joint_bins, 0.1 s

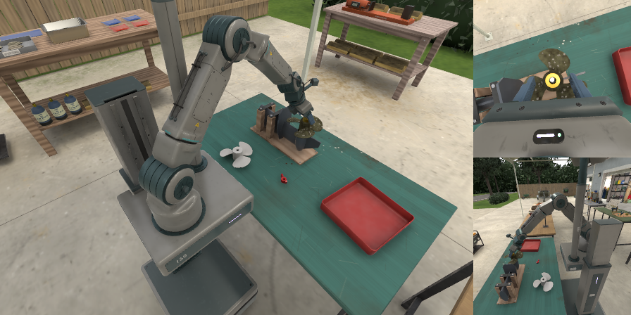R joints -104 39 -10 96 -19 16 -140, 25 656 973, 14 52 -84, 97 -25 0, 70. Torso joints 556. Base. Camera 495 -120 1590, -55 45 -71, 64 76 -1

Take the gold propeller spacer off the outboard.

128 128 128 128 128 128 128 162 128 128 128 128
